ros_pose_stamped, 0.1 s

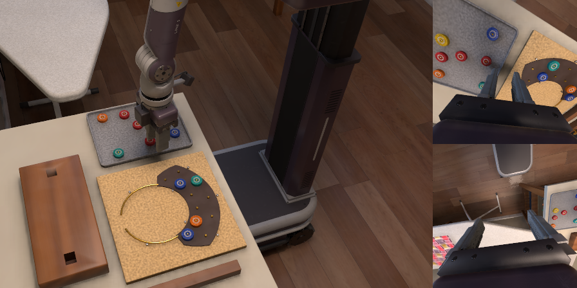R 319 -146 234, 0 0 -100, 0 100 0, 94. L 436 255 66, 1 1 -100, -25 97 0, 32. Base. Camera 639 991 924, -29 -60 -75, -93 36 7
right_pose: {position: {x: 0.3187, y: -0.1457, z: 0.2338}, orientation: {x: 0.000, y: -1.000, z: 0.000, w: 0.001}}
right_gripper: {position: 0.0940}
left_pose: {position: {x: 0.4356, y: 0.2550, z: 0.0659}, orientation: {x: -0.125, y: 0.992, z: 0.003, w: 0.004}}
left_gripper: {position: 0.0324}
base: {forward: 0.0000, left: 0.0000, turn_left: 0.000}

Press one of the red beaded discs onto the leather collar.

right_pose: {position: {x: 0.3185, y: -0.1456, z: 0.2338}, orientation: {x: 0.000, y: -1.000, z: 0.000, w: 0.001}}
left_pose: {position: {x: 0.4453, y: 0.1969, z: 0.0630}, orientation: {x: -0.125, y: 0.992, z: -0.001, w: 0.003}}
base: {forward: 0.0000, left: 0.0000, turn_left: -0.001}
